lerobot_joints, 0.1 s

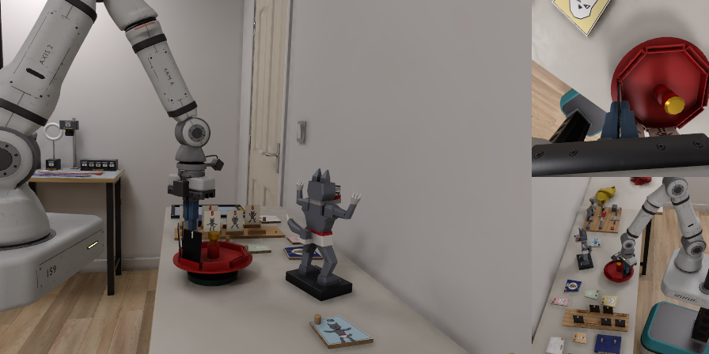R joints -29 18 134 0 28 -31, 379 181 110, 0 0 -100, 87 -50 0, 2. Torso joints 505. Camera 579 -691 351, -3 99 -13, 100 3 5
{"j1.pos": -29.4, "j2.pos": 18.2, "j3.pos": 134.2, "j4.pos": 0.5, "j5.pos": 27.6, "j6.pos": -30.9, "grip.pos": 2, "t1.pos": 504.9}

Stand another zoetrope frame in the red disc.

{"j1.pos": -29.4, "j2.pos": 18.1, "j3.pos": 134.4, "j4.pos": 0.5, "j5.pos": 27.3, "j6.pos": -31.4, "grip.pos": 0, "t1.pos": 504.8}
